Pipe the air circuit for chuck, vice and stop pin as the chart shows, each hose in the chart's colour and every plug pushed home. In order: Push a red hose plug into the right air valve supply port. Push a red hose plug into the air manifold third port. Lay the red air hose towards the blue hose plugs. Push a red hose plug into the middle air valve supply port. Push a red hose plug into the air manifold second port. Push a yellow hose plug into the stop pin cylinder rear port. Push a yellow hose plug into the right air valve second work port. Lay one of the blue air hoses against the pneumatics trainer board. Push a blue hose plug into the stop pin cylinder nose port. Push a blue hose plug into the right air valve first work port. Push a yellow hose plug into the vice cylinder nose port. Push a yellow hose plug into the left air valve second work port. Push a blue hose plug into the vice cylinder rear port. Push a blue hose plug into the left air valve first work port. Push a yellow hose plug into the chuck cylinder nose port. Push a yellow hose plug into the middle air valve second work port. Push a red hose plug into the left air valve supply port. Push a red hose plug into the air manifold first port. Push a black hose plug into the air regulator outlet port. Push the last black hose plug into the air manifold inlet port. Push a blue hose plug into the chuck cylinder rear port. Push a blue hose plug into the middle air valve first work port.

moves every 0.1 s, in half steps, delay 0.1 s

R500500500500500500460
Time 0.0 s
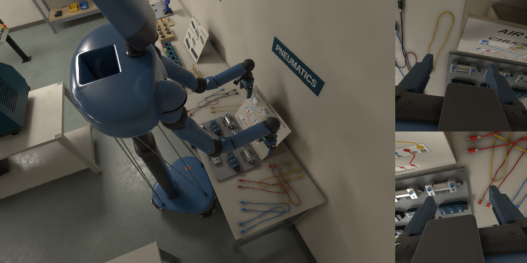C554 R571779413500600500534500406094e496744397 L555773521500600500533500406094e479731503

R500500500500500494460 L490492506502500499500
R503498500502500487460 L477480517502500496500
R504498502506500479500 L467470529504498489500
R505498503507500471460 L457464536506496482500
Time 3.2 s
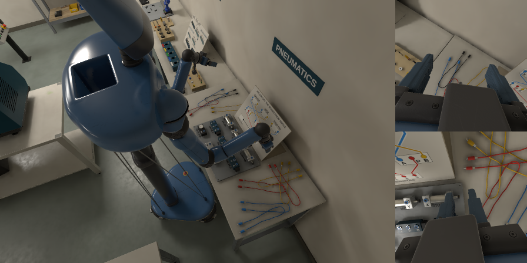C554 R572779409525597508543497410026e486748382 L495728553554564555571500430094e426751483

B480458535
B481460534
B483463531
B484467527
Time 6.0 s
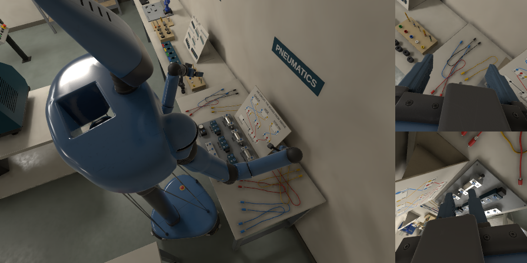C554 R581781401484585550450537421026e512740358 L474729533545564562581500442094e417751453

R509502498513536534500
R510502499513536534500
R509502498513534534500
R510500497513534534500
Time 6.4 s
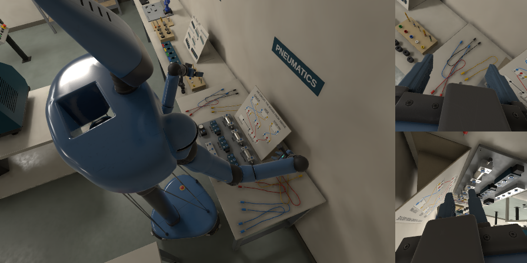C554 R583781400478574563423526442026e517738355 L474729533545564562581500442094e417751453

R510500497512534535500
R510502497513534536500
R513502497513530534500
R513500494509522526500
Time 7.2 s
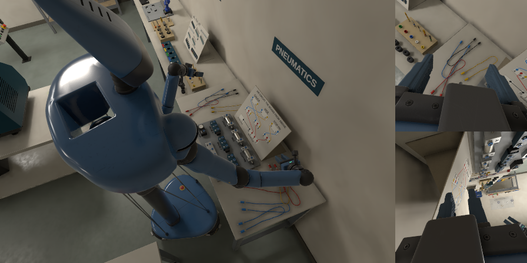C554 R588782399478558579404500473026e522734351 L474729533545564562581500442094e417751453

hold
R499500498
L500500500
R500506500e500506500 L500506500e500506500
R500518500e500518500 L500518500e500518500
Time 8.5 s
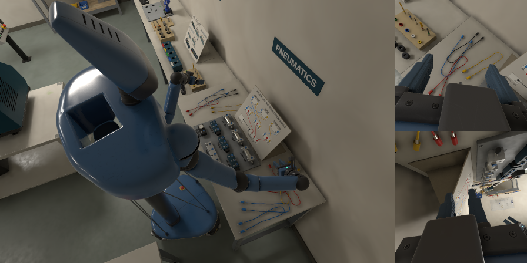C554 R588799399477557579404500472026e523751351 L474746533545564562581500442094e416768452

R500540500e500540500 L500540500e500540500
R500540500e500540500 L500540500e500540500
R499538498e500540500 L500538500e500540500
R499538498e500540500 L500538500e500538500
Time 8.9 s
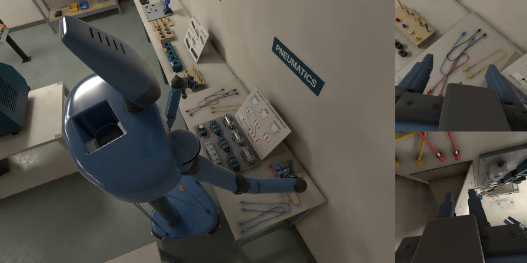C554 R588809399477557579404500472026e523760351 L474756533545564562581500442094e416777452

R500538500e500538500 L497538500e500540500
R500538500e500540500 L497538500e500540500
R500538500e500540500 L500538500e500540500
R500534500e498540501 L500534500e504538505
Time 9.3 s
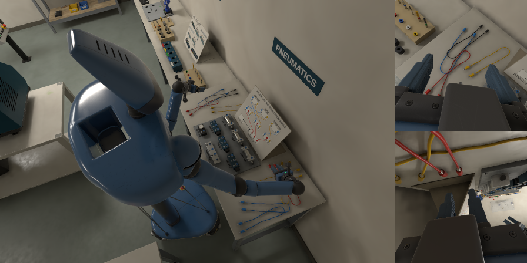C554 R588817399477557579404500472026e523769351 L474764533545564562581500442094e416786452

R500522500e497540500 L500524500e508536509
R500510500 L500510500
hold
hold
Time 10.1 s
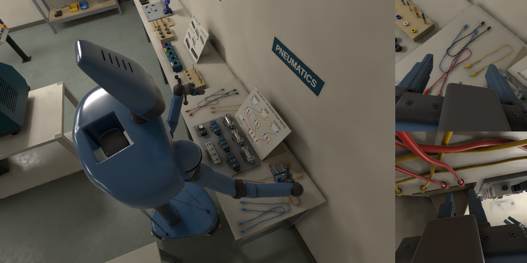C554 R588822399478557579404500472026e522774352 L474768533545564562581500442094e417790453

R487518516500502500500
R488518513
R494518508
R497518503
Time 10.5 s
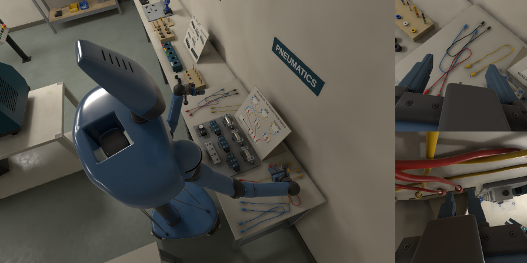C554 R585826402478557579404500473019e520776353 L474769533545564562581500442094e417790453

R500516500
R502512499
R504506502
R508506506
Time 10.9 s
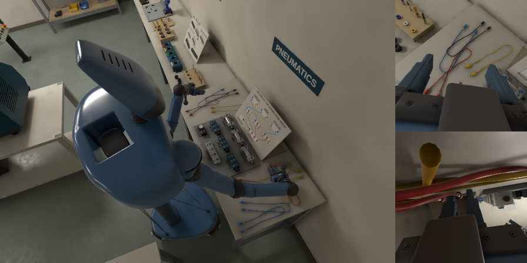C554 R585828402478557579404500473019e521775353 L474768533545564562581500442094e417790453

R511506509
R512506514
R507506518
R500506521
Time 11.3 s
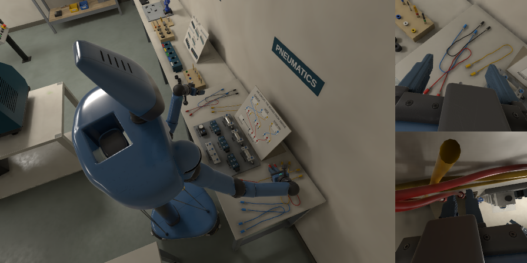C554 R587828403478557579404500473018e523774353 L474768533545564562581500441094e417790453

R493506522
R487508522
R487510516
R489510512
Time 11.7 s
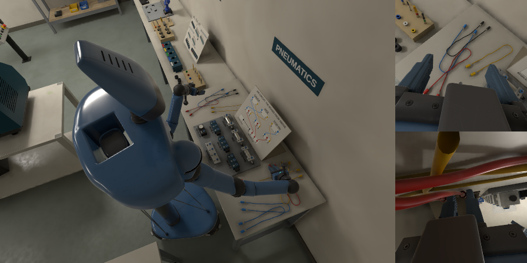C554 R586828405478558579404500473019e522775354 L474768533545564562581500442094e417790453

hold
hold
hold
hold
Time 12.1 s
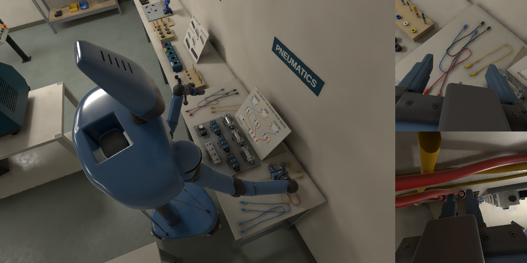C554 R586828406479558579404501473019e521775354 L474768533545564562581500442094e417790453

hold
hold
R492512509501500502481
hold
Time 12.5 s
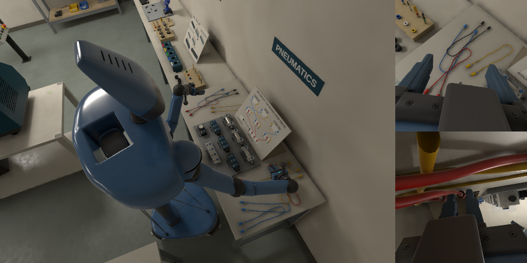C554 R586828406478558579404501473019e521775354 L474768533545564562581500442094e417790453

hold
hold
hold
hold
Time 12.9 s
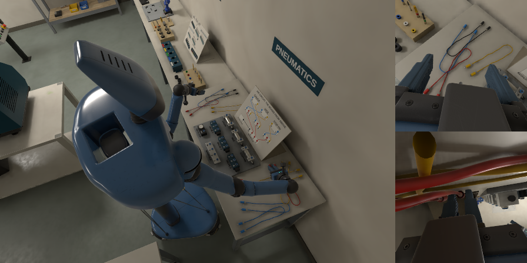C554 R585828406478557579404501473012e521775354 L474768533545564562581500442094e417790453

hold
R498512507
hold
hold
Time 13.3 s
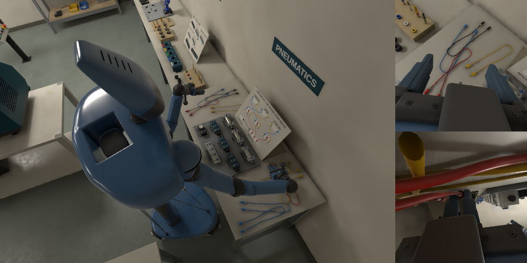C554 R585828406478557579404500473011e521775354 L474768533545564562581500442094e417790453

hold
R498510507497500500510
R498508504497500500508
R498508504
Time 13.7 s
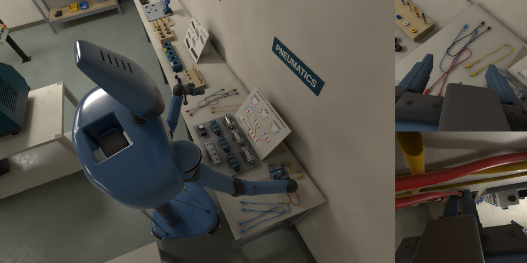C554 R585828407478558579404500473015e521775355 L474768533545564562581500442094e417790453

hold
hold
hold
hold
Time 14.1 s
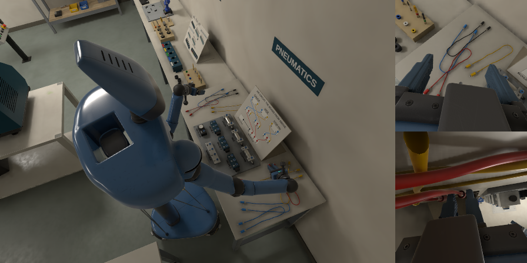C554 R585828407478558579404501473019e521775355 L474768533545564562581500442094e417790453

hold
hold
R495508507
R493508511
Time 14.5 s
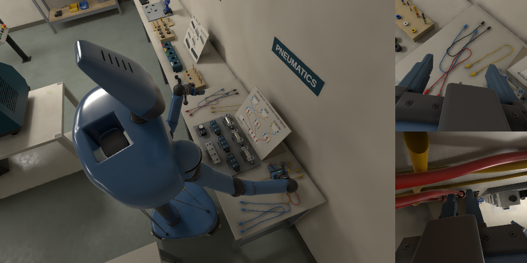C554 R585828407478558579404500473019e521775355 L474768533545564562581500442094e417790453

R493510511
hold
hold
R497498500
R499486490501500502500
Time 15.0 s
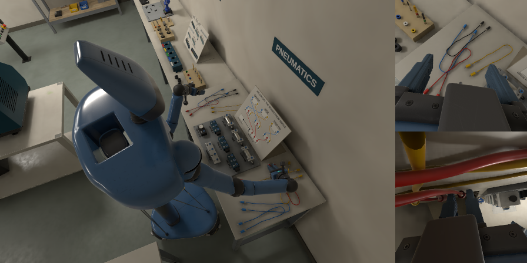C554 R585828407478558579404500473019e520775355 L474768533545564562581500442094e417790453

R506474476
R508470467
R507476471
R504486483
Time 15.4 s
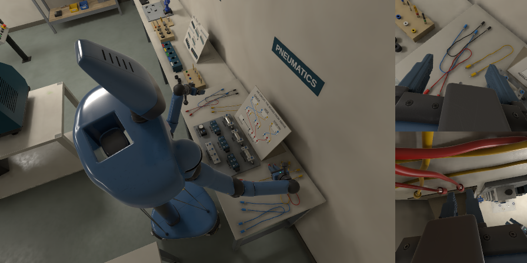C554 R586823402478558579404500473019e521775352 L474769534545564562581500442094e417790453

R503494495
hold
R500500500
hold
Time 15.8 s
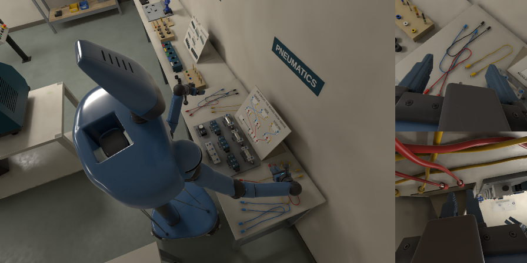C554 R587822400478557579404500473019e521775352 L474769533545564562581500442094e417790453

R499496498500500500507
R499480498
R500468497
R502480493
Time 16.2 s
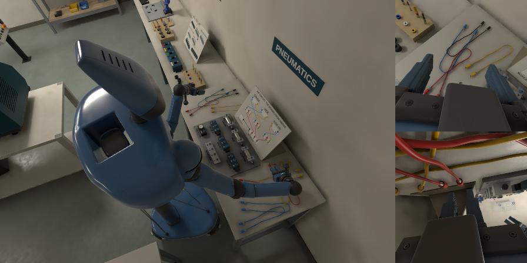C554 R587819400478557579404500473019e520776352 L474768533545564562581500442094e417790453

R502502493
R500518500
R498524507
R498518507
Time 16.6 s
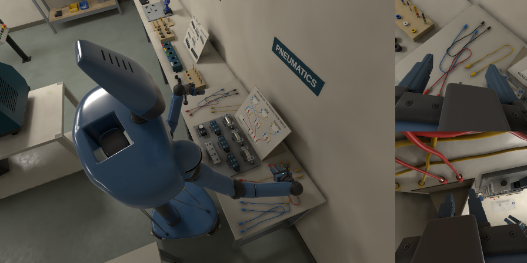C554 R587820400478557579404500473026e521775352 L474769533545564562581500442094e417790453

R498506504
hold
hold
hold
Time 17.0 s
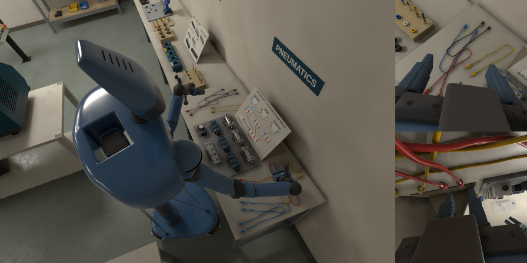C554 R587822400478557579404500473026e521775352 L474769533545564562581500442094e417790453

hold
R496510514500500500496
R492522531
R490526532500498500500
R494522524
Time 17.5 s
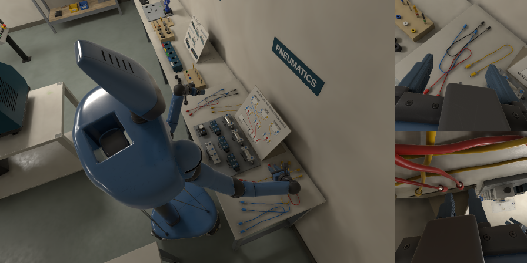C554 R586825405478557579404500473026e521775354 L474769533545564562581500442094e417790453

R496516514
R498512507
R498508501
hold
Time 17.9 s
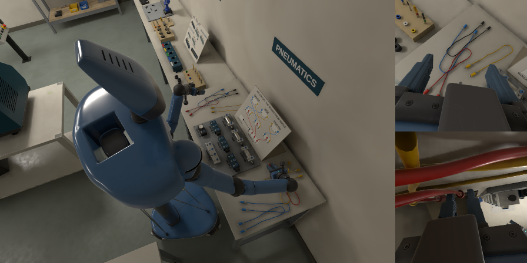C554 R585828407477557579404500472022e521775355 L474768533545564562581500442094e417790453

hold
hold
R500504500500500500478
hold
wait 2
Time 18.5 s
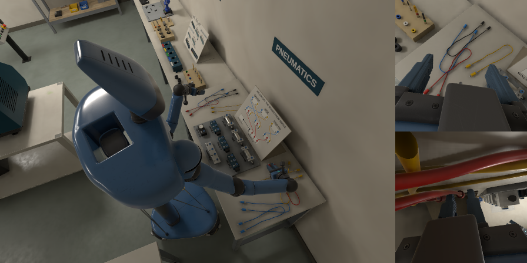C554 R585828407477557579404500472022e521775355 L474769533545564562581500442094e417790453

hold
hold
hold
hold
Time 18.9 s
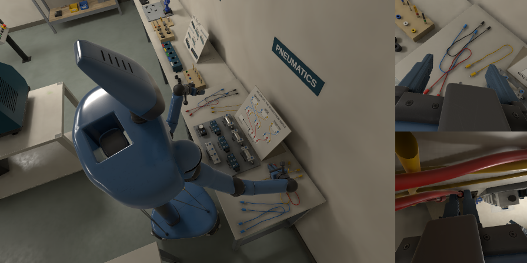C554 R585828407477557579404500472011e521775355 L474768533545564562581500442094e417790453

hold
hold
R498488501497500497500
R497472503496500493500
R491458502498498486500
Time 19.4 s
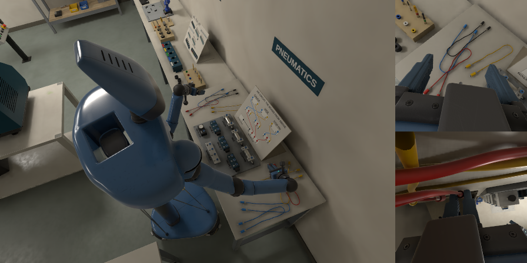C554 R585826407478558578404502472011e518777355 L474769533545564562581500442094e417790453

R483452502497494479500
R474454504495492473500
R471458506492490470500
R466464506491488465500
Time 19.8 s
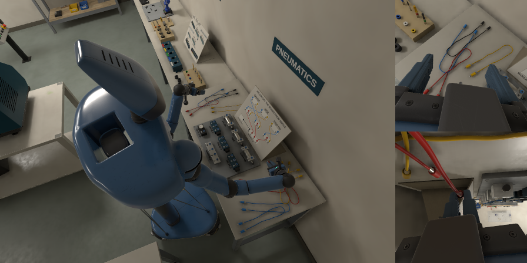C554 R580816408486564575407518468011e508783355 L474768533545564562581500442094e417790453

R461470507490486461500
R455474509486482456500
R451476508484480456500
R448480507481480456500
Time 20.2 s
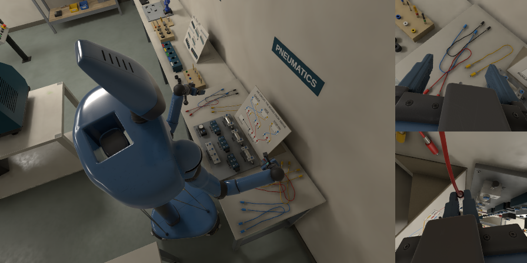C554 R571810410500574568422542454011e494788356 L474769533545564562581500442094e417790453

R450484509479480457500
R448488510478478459500
R445490510475476458500
R447490509473476460500
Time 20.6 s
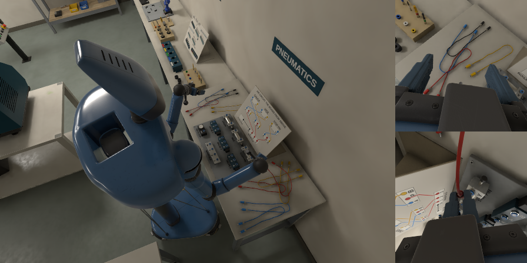C554 R560806411516581556447555435011e479791355 L474769533545564562581500442094e417790453

R447492509473476462500
R445494510470476465500
R445492510469476466500
R447492509467476468500
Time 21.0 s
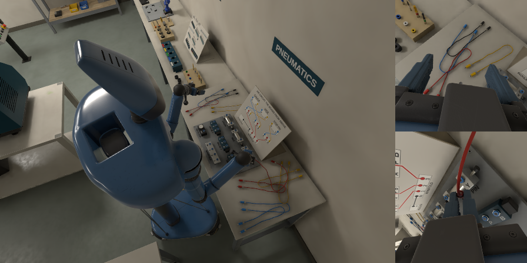C554 R547804413532585542477549416011e468792351 L474769533545564562581500442094e417790453

R447492509466476469500
R448492507465476472500
R451494508462476474500
R451502508462476477500
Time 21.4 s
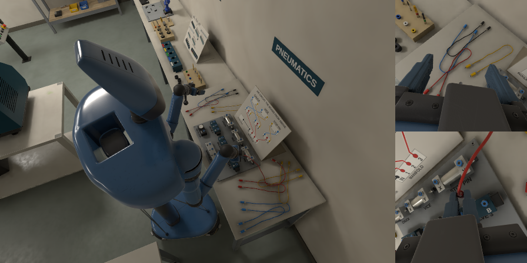C554 R536803415546585526504527404011e464792346 L474769533545564562581500442094e417790453

R454510508463478479500
R466522506473484487500
R481530503484492493500
R493520501
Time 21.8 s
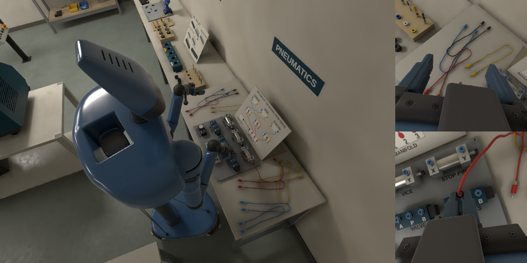C554 R527806416555583513520502402011e464792343 L474769533545564562581500442094e417790453

R497506500
hold
hold
hold
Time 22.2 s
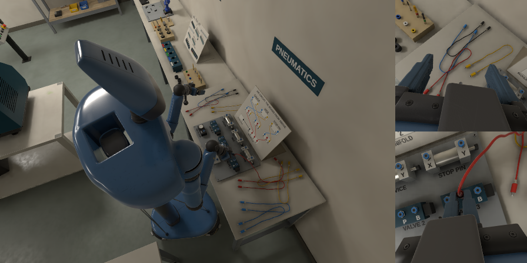C554 R526808416555582512520500402011e464792342 L474769533545564562581500442094e417790453

hold
hold
R500500503
hold
hold
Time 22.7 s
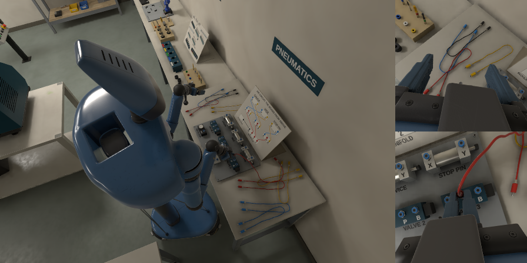C554 R526808417555582512520501402011e464792343 L474769533545564562581500442094e417790453

R500498500
hold
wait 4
R502512499
R502524499
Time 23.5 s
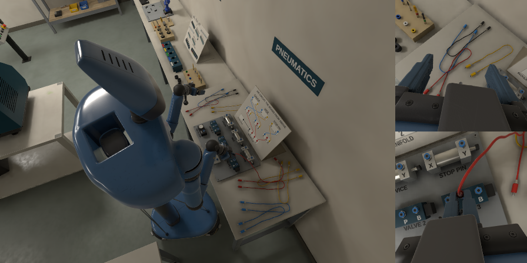C554 R527809417555582512520501402011e464792342 L474769533545564562581500442094e417790453

R502526499
R500520500
R500516500
R500516500
